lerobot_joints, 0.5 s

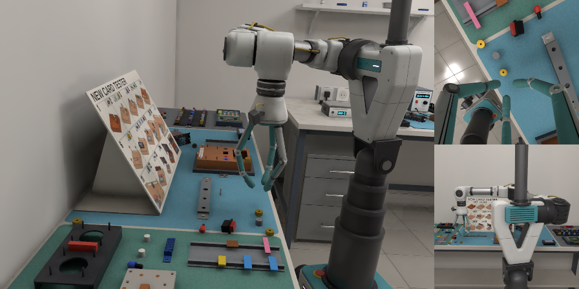R joints 101 -11 -93 65 -83 89 -35, 474 255 72, 0 -1 -100, 36 -93 0, 25, tips 0 -19 199, 17 9 200, -17 9 200. Torso joints 291. Base. Camera 739 961 398, -21 -93 -31, -98 20 6
{"j1.pos": 100.9, "j2.pos": -11.1, "j3.pos": -92.9, "j4.pos": 64.6, "j5.pos": -82.9, "j6.pos": 89.3, "j7.pos": -35.4, "grip.pos": 14, "thumb_x.pos": 0.0, "thumb_y.pos": -19.0, "thumb_z.pos": 199.3, "index_x.pos": 17.0, "index_y.pos": 9.2, "index_z.pos": 199.8, "middle_x.pos": -16.6, "middle_y.pos": 9.2, "middle_z.pos": 199.8, "t1.pos": 291.4, "forward.pos": 0.0, "left.pos": 0.0, "turn_left.pos": 0.0}

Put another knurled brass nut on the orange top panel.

{"j1.pos": 99.5, "j2.pos": -14.0, "j3.pos": -93.5, "j4.pos": 60.5, "j5.pos": -83.9, "j6.pos": 87.9, "j7.pos": -42.5, "grip.pos": 14, "thumb_x.pos": 0.0, "thumb_y.pos": -19.2, "thumb_z.pos": 199.3, "index_x.pos": 16.8, "index_y.pos": 9.2, "index_z.pos": 199.9, "middle_x.pos": -16.9, "middle_y.pos": 9.3, "middle_z.pos": 199.9, "t1.pos": 291.4, "forward.pos": 0.0, "left.pos": -0.2, "turn_left.pos": 0.0}
